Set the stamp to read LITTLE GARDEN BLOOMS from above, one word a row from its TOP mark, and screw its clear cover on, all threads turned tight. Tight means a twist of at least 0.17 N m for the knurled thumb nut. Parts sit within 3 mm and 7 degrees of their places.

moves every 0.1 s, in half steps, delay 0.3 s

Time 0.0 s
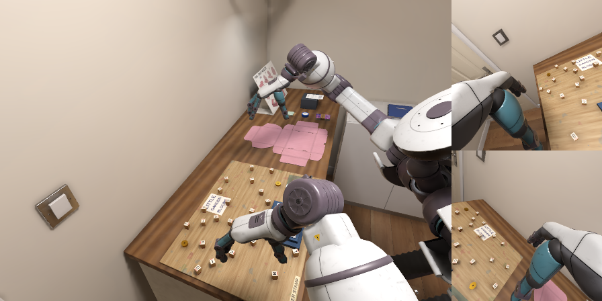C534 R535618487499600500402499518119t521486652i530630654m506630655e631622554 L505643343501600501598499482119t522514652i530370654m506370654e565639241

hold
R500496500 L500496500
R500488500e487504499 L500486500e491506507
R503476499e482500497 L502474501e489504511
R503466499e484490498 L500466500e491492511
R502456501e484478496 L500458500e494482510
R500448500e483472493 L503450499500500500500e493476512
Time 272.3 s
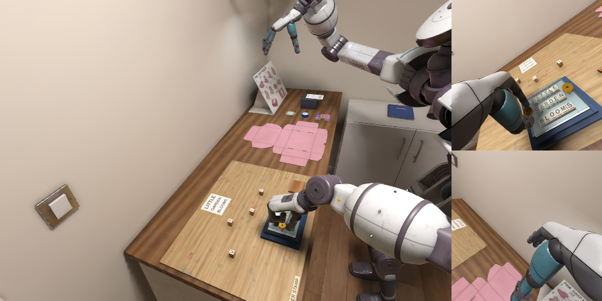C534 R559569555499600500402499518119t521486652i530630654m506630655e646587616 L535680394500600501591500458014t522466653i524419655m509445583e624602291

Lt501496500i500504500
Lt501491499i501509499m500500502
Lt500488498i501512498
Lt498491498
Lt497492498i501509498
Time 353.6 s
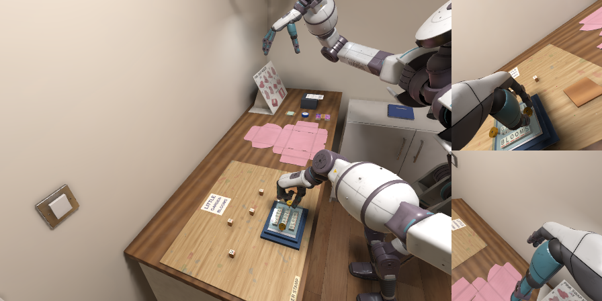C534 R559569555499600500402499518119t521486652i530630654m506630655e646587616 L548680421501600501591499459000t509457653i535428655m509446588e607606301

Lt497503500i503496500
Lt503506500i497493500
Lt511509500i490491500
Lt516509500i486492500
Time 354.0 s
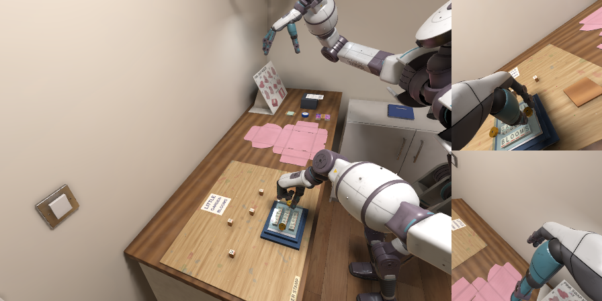C534 R559569555499600500402499518119t521486652i530630654m506630655e646587616 L548680420501600501591499459000t504457654i540429655m509446588e607606301

Lt514505499i488496499
Lt508498499i493502499
Lt503492498i497508498
Lt502489498i500511498
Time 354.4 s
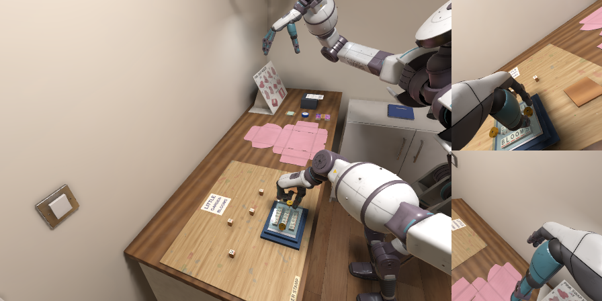C534 R559569555499600500402499518119t521486652i530630654m506630655e646587616 L548680420501600501591499458012t516465654i529420655m509446588e607606301

Lt499491499i501510499
Lt498491499i502509499
Lt497491498i504509498
Lt496490498i505510497
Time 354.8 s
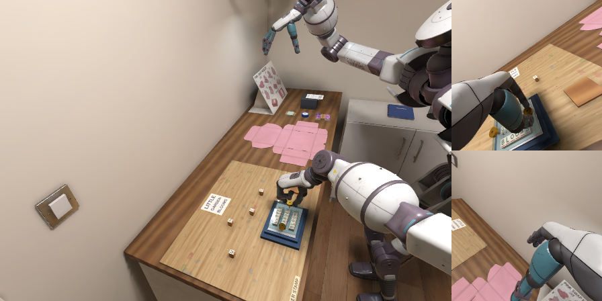C534 R559569555499600500402499518119t521486652i530630654m506630655e646587616 L548680421501600501591499458007t521462653i524423654m509446588e607606301

Lt496489498i506511497
Lt496488498i505511497
Lt496487498i504511497
Lt498487499i503512498
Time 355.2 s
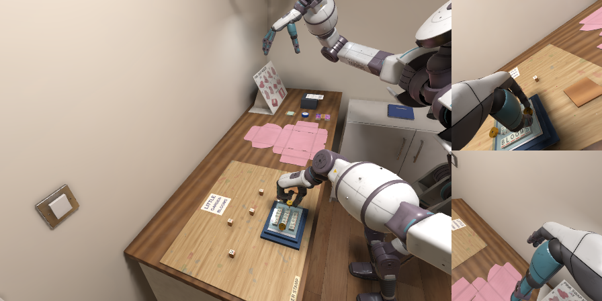C534 R559569555499600500402499518119t521486652i530630654m506630655e646587616 L548680421501600501591499459006t517461653i528424655m509446588e607606301

Lt500487499
Lt496497500i503502500
Lt495500500i504498500
hold
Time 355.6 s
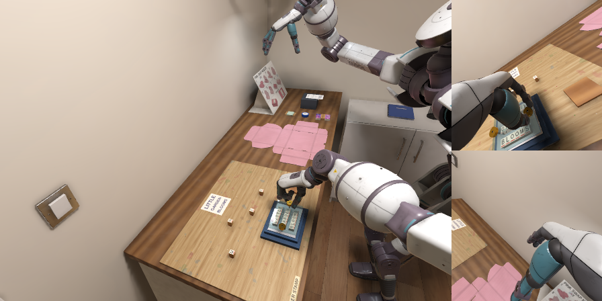C534 R559569555499600500402499518119t521486652i530630654m506630655e646587616 L548680420501600501591499459000t509457654i536429655m509446588e607606301

Lt501504500i500495500
Lt509508500i493492500
Lt515509500i487491500
Lt515508500i486493500
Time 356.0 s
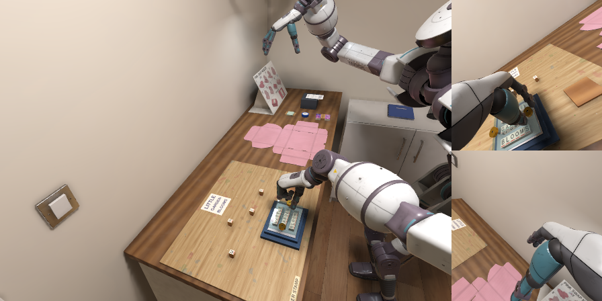C534 R559569555499600500402499518119t521486652i530630654m506630655e646587616 L548680420501600501591499459000t503457654i540428655m509446588e607607301

Lt510501499i490500499
Lt505494499i496506499
Lt502489498i499511498
Lt499490498i501511498
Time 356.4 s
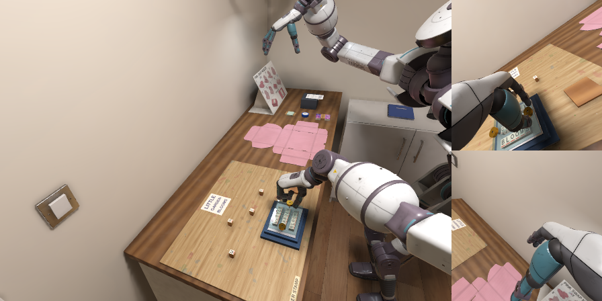C534 R559569555499600500402499518119t521486652i530630654m506630655e646587616 L548680420501600501591499458013t519466654i526419655m509446588e607606301

Li502510498
Lt498490498i503510498
Lt497490498i505510498
Lt495489498i505510497
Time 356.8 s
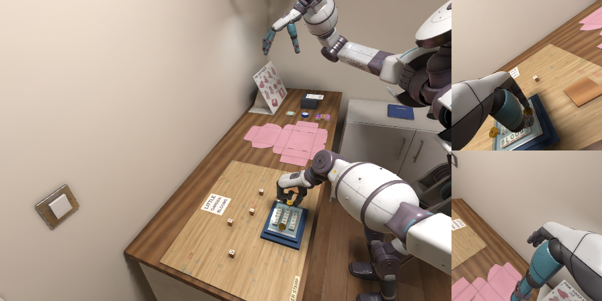C534 R559569555499600500402499518119t521486652i530630654m506630655e646587616 L548680421501600501591499458008t521463653i524423655m509446588e607607301

Lt495487498i506511497
Lt496486498i505512497
Lt497486498i504512497
Lt499487498i501512497
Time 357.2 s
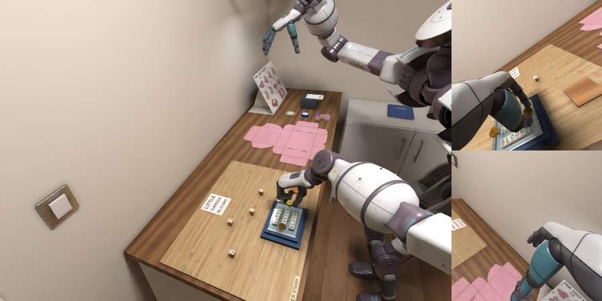C534 R559569555499600500402499518119t521486652i530630654m506630655e646587616 L548680421501600501591499459007t516462654i529424655m509446588e607606301

Lt497496500i503503500
Lt496499500i504500500
Lt495501500i504498500
Lt498503500i501496500
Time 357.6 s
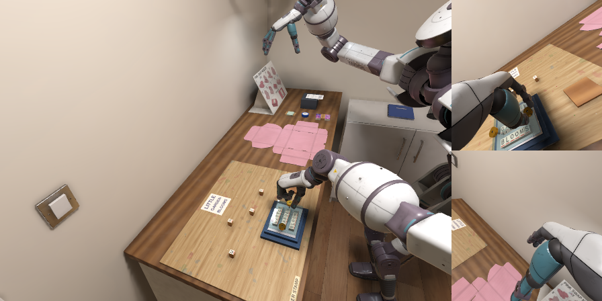C534 R559569555499600500402499518119t521486652i530630654m506630655e646587616 L548680421501600501591499459000t508456653i537429654m509446588e607606301

Lt504507500i495493500
Lt512509500i488491500
Lt516508500i486493500
Lt513504500i489497500
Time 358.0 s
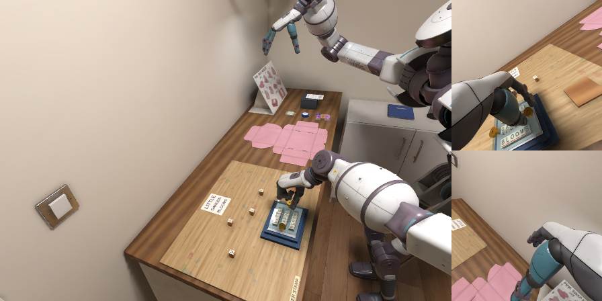C534 R559569555499600500402499518119t521486652i530630654m506630655e646587616 L548680420501600501591499459001t504458653i540427655m509446588e607606301

Lt507497499i494504499
Lt503491498i498509498
Lt502488498i501511498
Lt499491498i502510498
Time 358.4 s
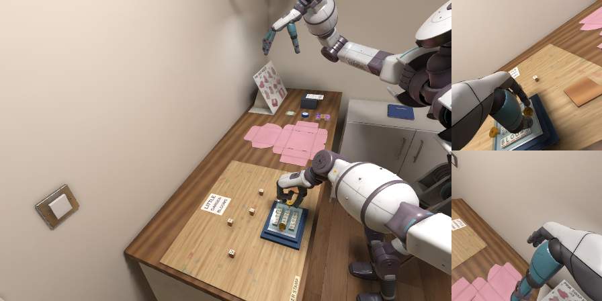C534 R559569555499600500402499518119t521486652i530630654m506630655e646587616 L548680420501600501591499458013t520466654i525419655m509446588e607606301

Lt498491498
Lt497491498i504510498
Lt496490499i505510498
Lt496489499i506511498
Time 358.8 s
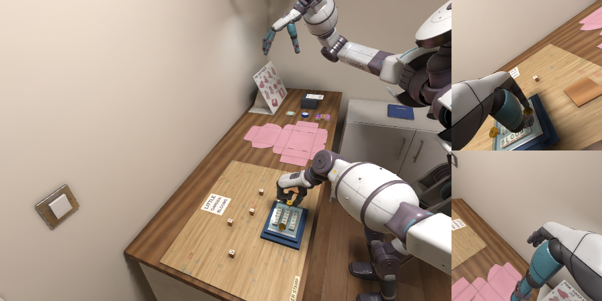C534 R559569555499600500402499518119t521486652i530630654m506630655e646587616 L548680420501600501591499459007t521462653i524423654m509446588e607606301

Lt496487498i505511497
Lt497487498i504512497
Lt498487498i502512497
Lt500488499
